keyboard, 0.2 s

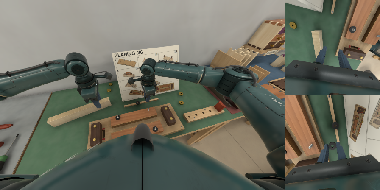R 25 437 361, -1 100 1, -27 -1 96, 25. L -219 379 286, -1 100 1, 26 1 -96, 38. Base. Head 0 49. Camera 510, 0 75 66, 100 0 0

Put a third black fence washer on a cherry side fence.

R> a1 r15 s38 x24
